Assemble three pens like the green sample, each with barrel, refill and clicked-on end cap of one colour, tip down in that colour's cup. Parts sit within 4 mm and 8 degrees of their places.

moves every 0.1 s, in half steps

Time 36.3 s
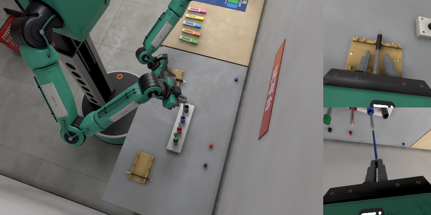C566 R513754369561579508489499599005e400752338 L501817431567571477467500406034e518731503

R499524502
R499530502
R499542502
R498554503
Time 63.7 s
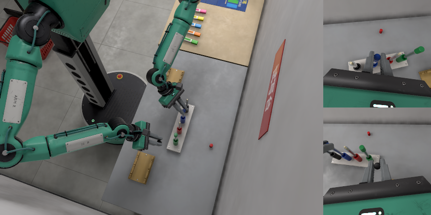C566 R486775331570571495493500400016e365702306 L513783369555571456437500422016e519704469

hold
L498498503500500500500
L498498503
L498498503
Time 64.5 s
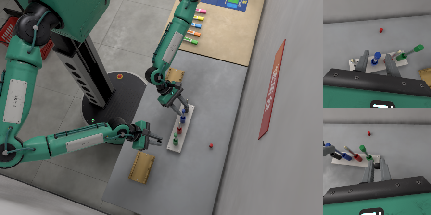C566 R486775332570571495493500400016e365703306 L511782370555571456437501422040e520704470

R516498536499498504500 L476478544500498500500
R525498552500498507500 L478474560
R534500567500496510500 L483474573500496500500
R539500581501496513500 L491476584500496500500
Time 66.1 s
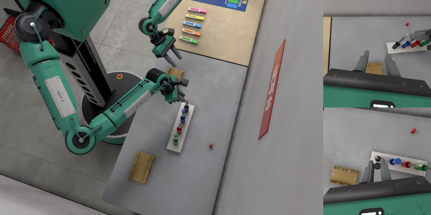C566 R512776383550586501502500400016e417721320 L507767425558571460444500417040e533693509

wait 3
L497498500
R497498500
L498500499
L497500500
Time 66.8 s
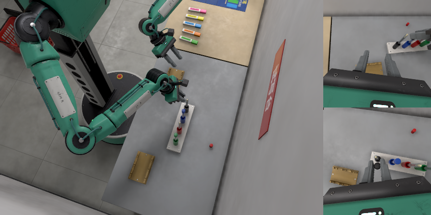C566 R512776383550586501502500400016e416721320 L507767425558571461444500417040e533693509

L497498500
hold
hold
R503500502
R510500502
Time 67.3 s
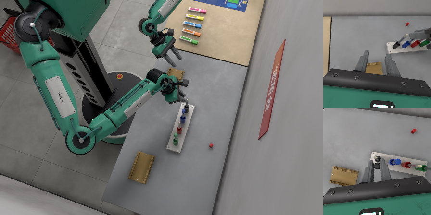C566 R513777383550586501502500400016e417721320 L506767425558571460444500417040e533693509

R518500505
R523502506503500500500
R521506505
R517508504
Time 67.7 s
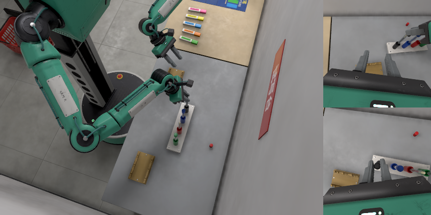C566 R518778383550586502502501400016e420722322 L507767425558571460444500417040e533693509

R508512503
R500516503
R499516502
R499516502
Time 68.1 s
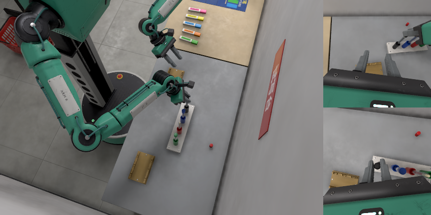C566 R519781384550586502502501400016e420723323 L506767425558571460444500417040e533693509

R499516502
R496518502
R494524501
R496528499
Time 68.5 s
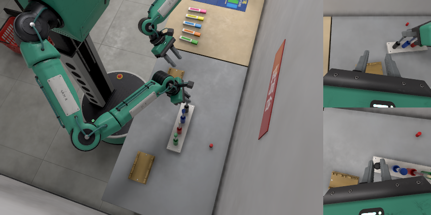C566 R519782384552586502502501400016e420724323 L506767425559571460444500417040e533693509

R497530498
R496530499
R496528499
hold
hold
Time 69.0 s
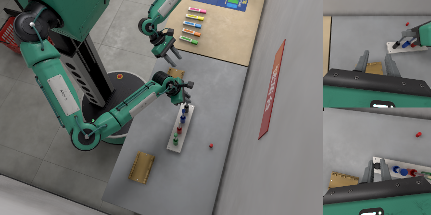C566 R519782384552585502502501400016e420724323 L506767425559571460444500417040e533693509

R494522498
R494516498
R496504499
R494492501
R494478501
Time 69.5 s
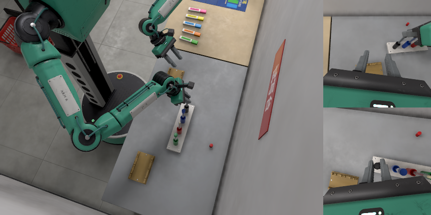C566 R519782384551586502502501400016e420724323 L507767425558571461444500417040e533693509

R496466502
R496470502
R496482502499500502500
R497492500
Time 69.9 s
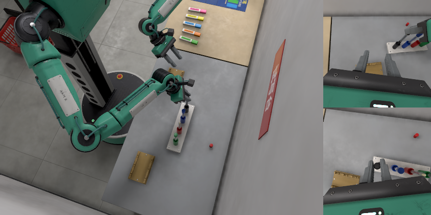C566 R518777384551586502502501400016e421721322 L506767425559571460444500417040e533693509

hold
hold
hold
R496500502
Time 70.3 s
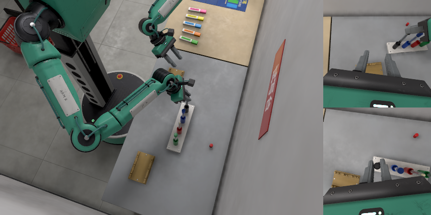C566 R519777384550586502502501400016e421721322 L506767425558571460444500417040e533693509

R496504502
R496512502
R499516502
R499518502
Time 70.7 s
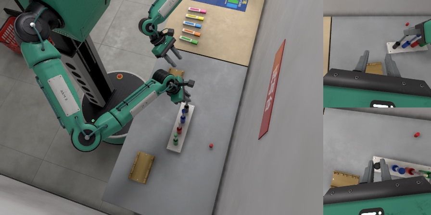C566 R519780384550586502502501400016e421722323 L506767425558571460444500417040e533693509

R497518500
R497514500
R497508500
hold
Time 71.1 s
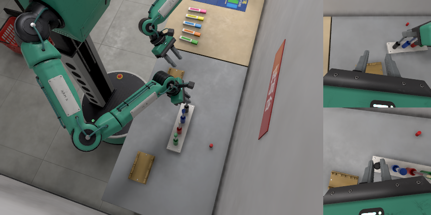C566 R519782384550586502502501400016e420723323 L506767425558571460444500417040e533693509

hold
hold
R496500502500500500524
hold
hold
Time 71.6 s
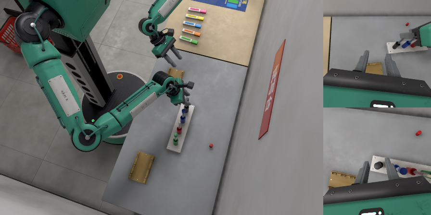C566 R518783384550586502502501400040e420724323 L506767425558571460444500417040e533693509

hold
R497496500
R490492500
R484488499500502500500
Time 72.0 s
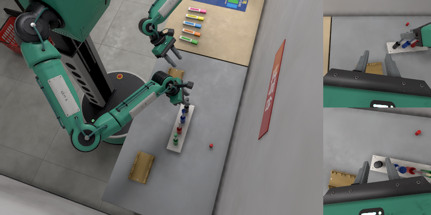C566 R517782384550586502502501400040e420723323 L507767425558571460444500417040e533693509

R477482494500506500500
R479474488500510500500
R488466475500514500500
R506460460500520500500
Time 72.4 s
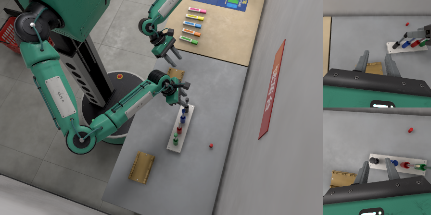C566 R514776379550586498493501400040e417722320 L506767425558571460444500417040e533693509

R525456447500526500500
R539462437500528500500
R549472434498530499500
R550490435497532500500
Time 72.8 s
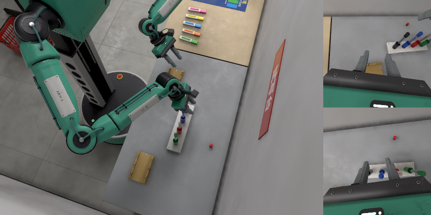C566 R523770366549586487473501404040e419718320 L506767425558571461444500417040e533693509

R548512438499532502500
R543538442500532500500
R539558447498532499500
R537572447498532499500
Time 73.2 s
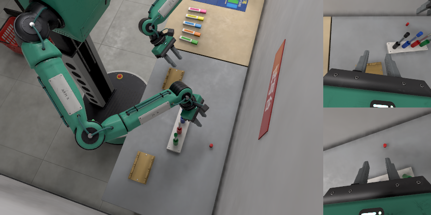C566 R533779354544587476451501413040e425721324 L506767425558571461444500417040e533693509

R537578447498532499500
R535578449498530499500
R535578454498530499500
R531570458498528499500
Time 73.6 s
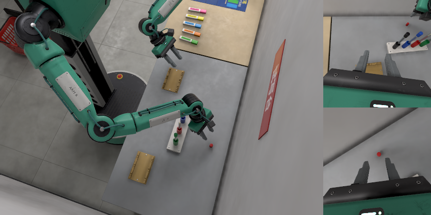C566 R541796343537587467433500426040e432727333 L506767425558571461444500417040e533693509

R525556464498522499500
R518540474498516499500
R511528484500512500500
R505514493
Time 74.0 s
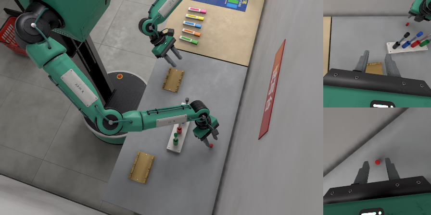C566 R545804338532587463425500434040e438730340 L506767425558571460444500417040e533693509

R500504497
R497500500498500499500
R497498500
hold
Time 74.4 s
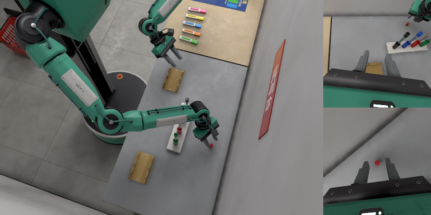C566 R544805337533587462424500434040e438731341 L506767425558571460444500417040e533693509

R500500500
R500508500
R502518501
R503528502
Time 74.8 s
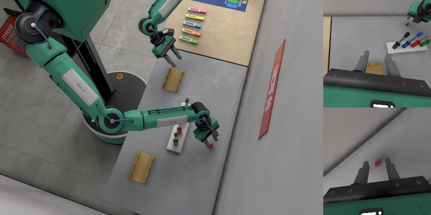C566 R545807337533587462425500434040e439731342 L506767425558571460444500417040e533693509

R504534501
R504538498
R504534498
R500528497
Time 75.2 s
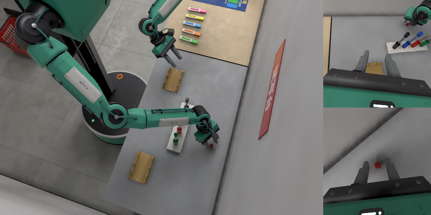C566 R546815337533587462424500435040e442734347 L507767425558571460444500417040e533693509

R498518499
R498512499
R500504500
hold
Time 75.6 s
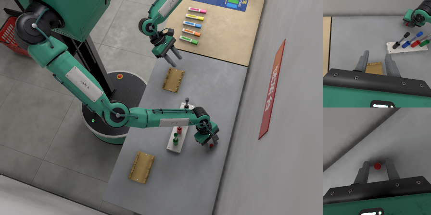C566 R547818336533587462424500434040e442735349 L506767425558571460444500417040e533693509

hold
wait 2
R497496500500500500460
hold
hold
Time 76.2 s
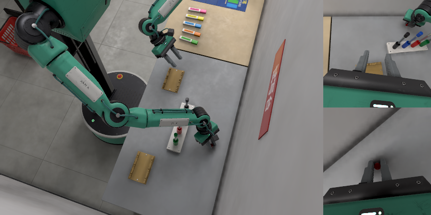C566 R547818336533587462424500434016e442735349 L506767425558571460444500417040e533693509

hold
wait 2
R497494500
R497488500
R496476502500496500500
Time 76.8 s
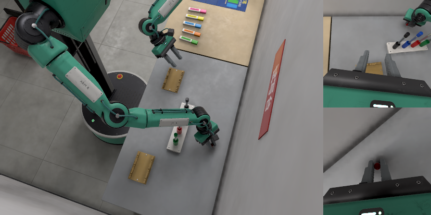C566 R547817336533587462425500434016e442734349 L506767425558571460444500417040e533693509

R489462505500492500500
R481446506500488500500
R472432512500484500500
R464422516500478500500e459470437
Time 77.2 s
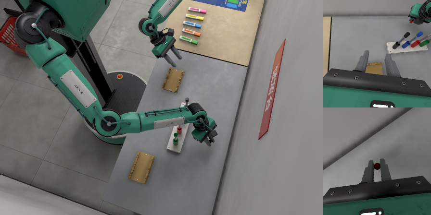C566 R543805338537586465432500427016e436731340 L506767425558571460444500417040e533693509

R457416519500474500500
R452414520502472501500
R448414522502470501500
R448412522502468501500
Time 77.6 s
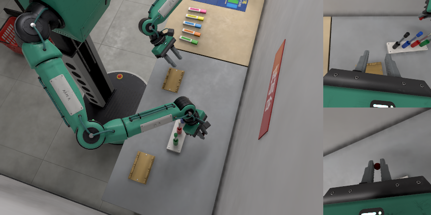C566 R534789342543586473446500416016e424724326 L506767425558571460444500417040e533693509

R450410523502468501500
R448414525502470501500
R447420524499470502500
R444438524499470502500
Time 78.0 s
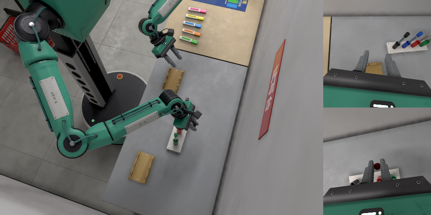C566 R522770347548586484468500405016e414715316 L506767425558571460444500417040e533693509

R442462528502468501500
R439492528502468501500
R437518527502470501500
R440536527500474500500
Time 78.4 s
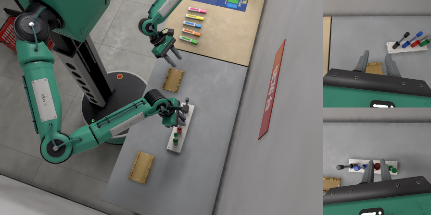C566 R510770352550587495490500401016e402711311 L506767425558571460444500417040e533693509

R450542523500478500500
R462536520500482500500
R474524513500488500500
R484512509500494500500
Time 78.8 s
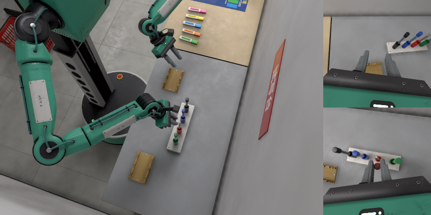C566 R503776355550586500500500400016e395712310 L506767425558571460444500417040e533693509

hold
R498500503
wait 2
R503498502
R510498502
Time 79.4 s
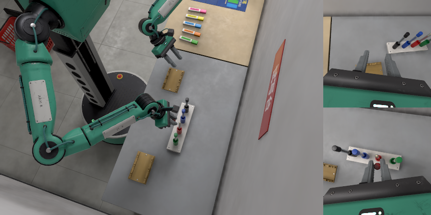C566 R502777355550587501501500400016e395713310 L506767425558571461444500417040e533693509

R520498502
R527500504
R527502504
R520506502
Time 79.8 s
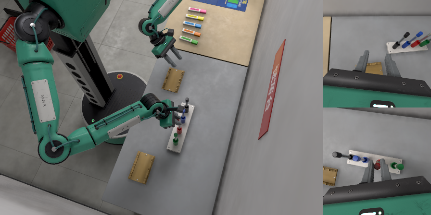C566 R507778355550587501501500400016e399714311 L506767425558571461444500417040e533693509

R511510505
R503514502
R499516502
R499516502
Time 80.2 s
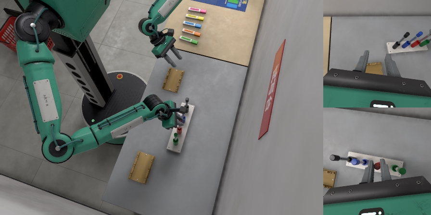C566 R509781355550587501501500400016e401715312 L506767425558571460444500417040e533693509

R498518503
R498518503
R496520502
R496524502
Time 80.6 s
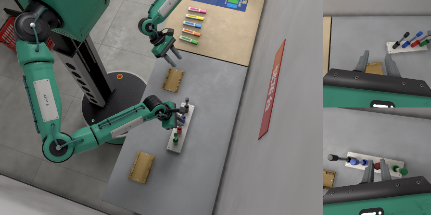C566 R509782356551586500501500400016e401716312 L506767425559571460444500417040e533693509

R497526500
R497528500
hold
hold
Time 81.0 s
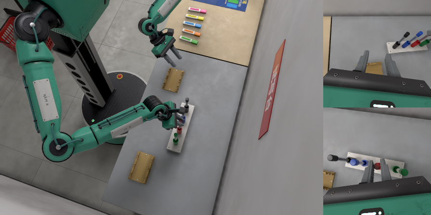C566 R510783356552586501501500400016e401717313 L506767425559571460444500417040e533693509

hold
R494522501
R494516501
R494504501
R494490501
R496478502
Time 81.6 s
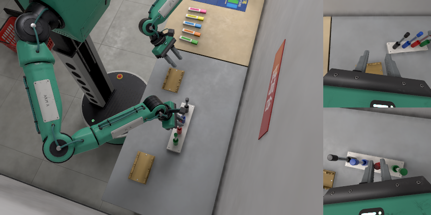C566 R509782355550586501501500400016e401716312 L507767425558571461444500417040e533694509

R496468502
R496472502
R496480502
hold
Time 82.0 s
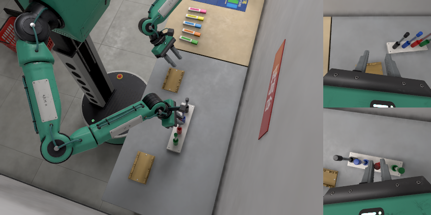C566 R509777356551586501501500400016e401714311 L506767425559571460444500417040e533693509

R499496502
hold
hold
R496500502
R496504502
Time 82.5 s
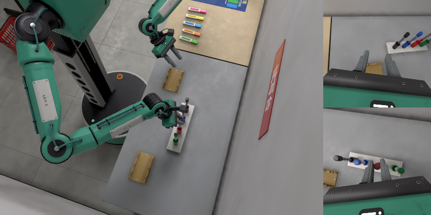C566 R509777356550586501501500400016e401714311 L506767425558571461444500417040e533693509

R497512500
R499518502
R498518503
R498516503
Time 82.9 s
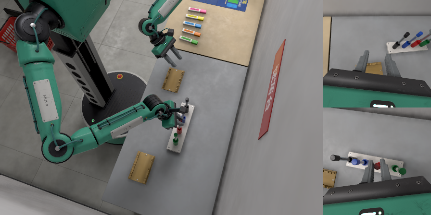C566 R509781356550586501501500400016e401715312 L506767425558571460444500417040e533693509

R496512502
R496508502
R497504500
hold
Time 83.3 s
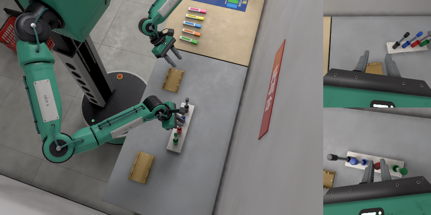C566 R509783355551586501501500400016e401716312 L506767425558571460444500417040e533693509

hold
R498500503499500502524
hold
hold
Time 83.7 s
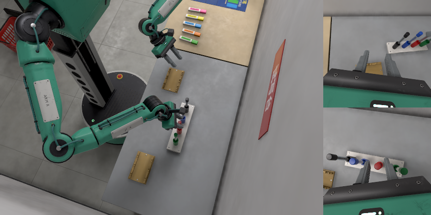C566 R509783356550587501501500400034e401716312 L506767425558571460444500417040e533693509

hold
hold
R494494501
R489492502
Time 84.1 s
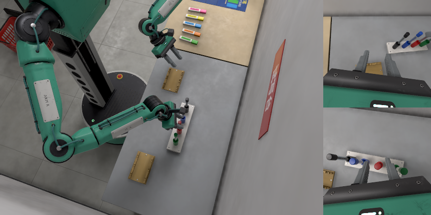C566 R509783356550587500501500400040e401716312 L506767425558571460444500417040e533693509

R477486501
R467482502
R456472501
R447464502
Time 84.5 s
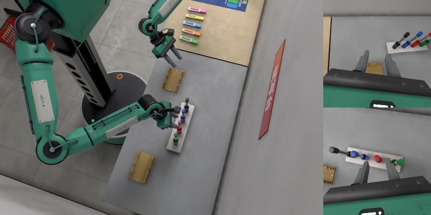C566 R502779355550587500501500400040e395714310 L506767425558571460444500417040e533693509

R441456500
R441454500
R447456502
R459462503
